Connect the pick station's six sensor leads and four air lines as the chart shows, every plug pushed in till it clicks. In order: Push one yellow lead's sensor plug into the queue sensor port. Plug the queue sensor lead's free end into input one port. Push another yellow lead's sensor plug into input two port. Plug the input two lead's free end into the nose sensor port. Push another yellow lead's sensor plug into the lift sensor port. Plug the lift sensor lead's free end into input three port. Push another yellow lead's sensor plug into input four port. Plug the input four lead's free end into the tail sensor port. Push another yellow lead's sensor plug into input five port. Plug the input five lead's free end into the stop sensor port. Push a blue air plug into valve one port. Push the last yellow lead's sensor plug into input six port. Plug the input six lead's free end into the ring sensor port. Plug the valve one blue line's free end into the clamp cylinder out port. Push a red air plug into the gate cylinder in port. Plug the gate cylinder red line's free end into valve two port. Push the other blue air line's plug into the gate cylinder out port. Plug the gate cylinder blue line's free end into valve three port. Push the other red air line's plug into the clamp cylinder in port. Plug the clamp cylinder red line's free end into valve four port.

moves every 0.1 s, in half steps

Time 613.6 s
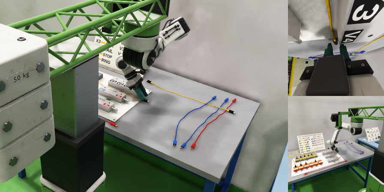C532 R522734624557579478537500593025e554633629

R509522495
R503512498
hold
R500502500
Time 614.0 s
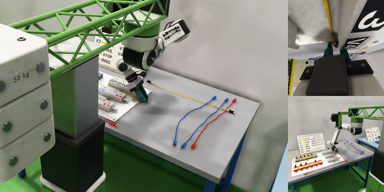C532 R523737624557579477537500593025e555635629

R500500500
hold
R500498500500500500474
hold
hold
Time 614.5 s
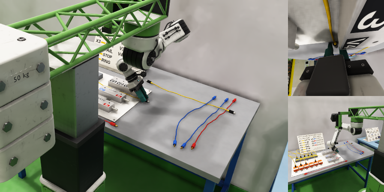C532 R523737624557579477537500593018e555635629

hold
hold
hold
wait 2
R500492500
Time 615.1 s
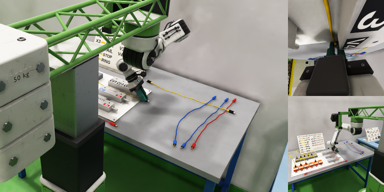C532 R523737624557579477537500593013e555635629

R496484500
R489470504502500503500
R478458510503504505500
R460450519505508513500e501462497
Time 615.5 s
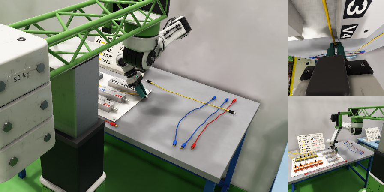C532 R519730625554581478539499592013e556631628

R437448527508512521500e502460496
R417452537512518528500e502474496
R399460541517524534500e501492497
R388468538521528536500e500500500
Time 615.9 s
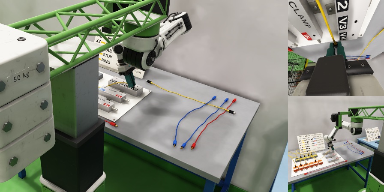C532 R500720633532593481552500586013e556625628

R380474528524530537500
R375478513526532536500
R371482497526534533500
R371486485529536529500e466534522
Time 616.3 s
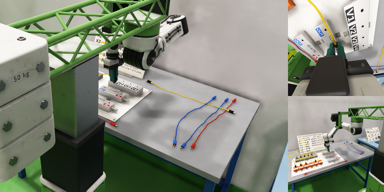C532 R474716635505600495571500571013e553630629

R369488477530536527500
R371490473531536526500
R378488474536534525500
R394486474540534525500
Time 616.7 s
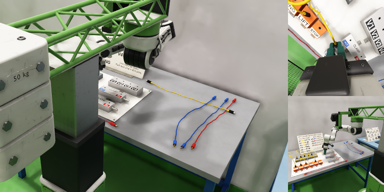C532 R448713630489597520587499550013e539639636

R413484474546532527500
R434480478554532524500e397548518
R451478484557530522500e390540513
R465484495555524519500e394538504
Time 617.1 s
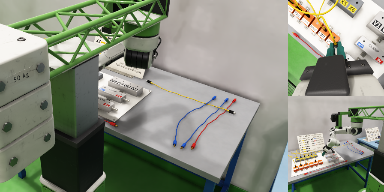C532 R435709626482580557596501529013e518650640

R476496507549520516500e410536497
R480514521538516510500e435528496
R484530532526510505500e459522494
R488544535513506502500e485520495
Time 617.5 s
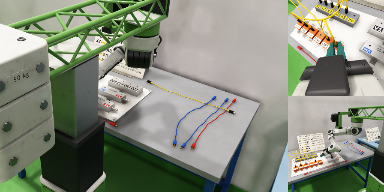C532 R431713631484562577598501519013e504656639

R493548532e500514496
R494542522e502512496
R499532510e501510497
R500518504
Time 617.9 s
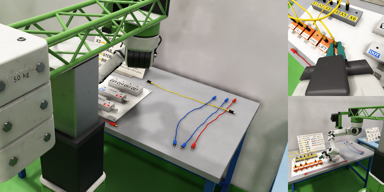C532 R430721635485562577598501519013e504659638

hold
R500502500
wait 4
R500498500
hold
hold
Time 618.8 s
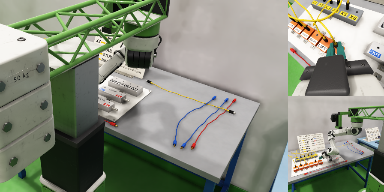C532 R430722635485562577598501519013e504659638

hold
R502506499501500502500
R502510499502500503500
R500512500
R500508500
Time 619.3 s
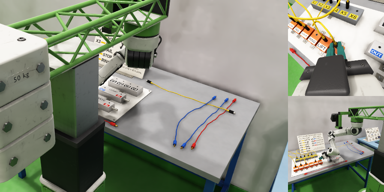C532 R430723635484561577598502519013e504661638

R500508500
R500508500
R500508500
R502508499
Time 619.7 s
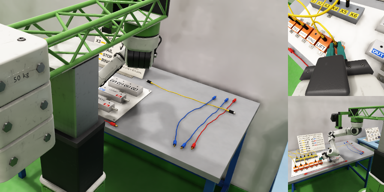C532 R430725635484561577598502519013e504662637

hold
R499504498
hold
hold
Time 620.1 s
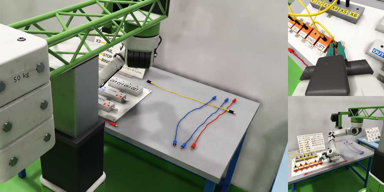C532 R430726635484561578598502519013e504662637

R499508498
R499516498e497502499
R499520498e497504499
R500524500e499506498
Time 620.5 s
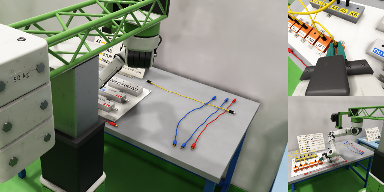C532 R430727635484560578598502519013e503663637

R500524500
R502514499
R502508499
R501502497
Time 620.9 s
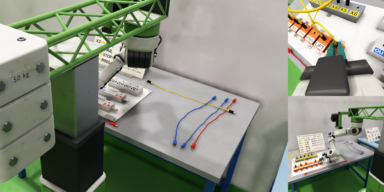C532 R430728635484560578598502519013e503663637

R499498498
R499496498
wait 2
R501496497500500500513
hold
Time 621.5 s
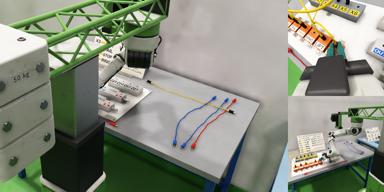C532 R430728635484561577598502519013e504663637

hold
hold
hold
hold
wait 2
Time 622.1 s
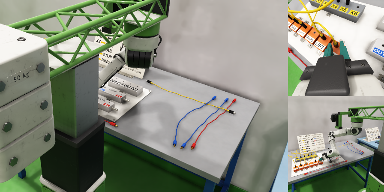C532 R430727635484561577598502519026e504663637

R500496496
R501490490
R503478482e497494502
R506464478e495488503
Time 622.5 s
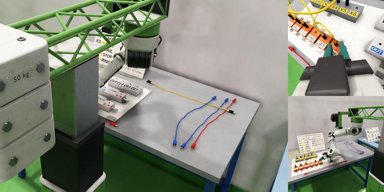C532 R431724632484561577598502519026e503662637

R505446474e496484505
R507432473497498499500e500480504
R508426479490494499500e519466509
R512428493482492497500e539452512
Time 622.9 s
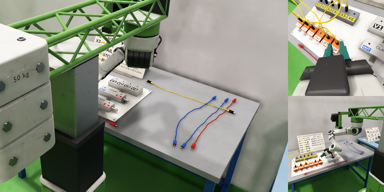C532 R432710628482565574598503522026e505657639

R513440511472486491500
R513452522461478488500
R516464535451474484500
R518474543447470480500
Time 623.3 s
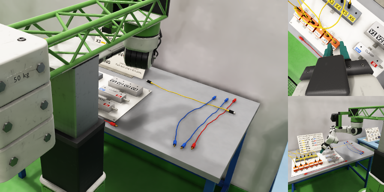C532 R435700633480586548593501537026e522644640

R517480545446468476500
R518480543449470476500
R514482536457476479500
R511486526467480480500e483462503
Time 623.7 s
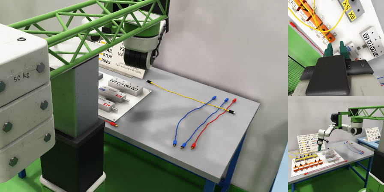C532 R438697642489599513584502554026e531632639

R507492517478486485500e483470503
R505494509488492491500e488488503
R505498504494496494500e494496501
R501498502
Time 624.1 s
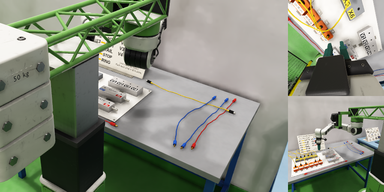C532 R440696644495600504581502559026e528628639

hold
hold
B499500500
B490501500
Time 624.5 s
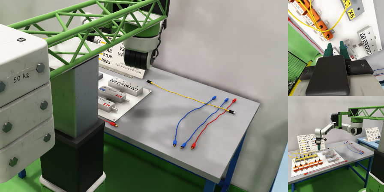C532 R439696644495600504581501559026e528627639

B476502500
B464503499
B460503499
B465503500
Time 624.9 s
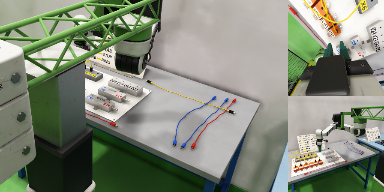C532 R430696630495600504581501559026e520628628

B478502500
hold
hold
hold
